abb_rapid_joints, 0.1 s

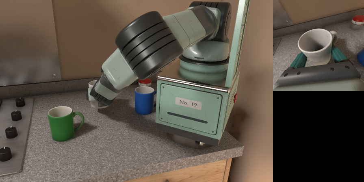R joints -90 87 -49 126 -26 7 -37, 374 39 986, 59 -65 -47, -74 -67 0, 78. Camera -165 748 1389, 43 -81 -40, -88 -47 1
MoveAbsJ [-90.2,87.1,-49.3,126.4,-25.9,7.1,-36.6], vmax, fine, tool0;
g_MoveTo 77.7;

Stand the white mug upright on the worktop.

MoveAbsJ [-93.2,92.1,-48.3,125.3,-24.3,7.8,-34.3], vmax, fine, tool0;
g_MoveTo 66.0;
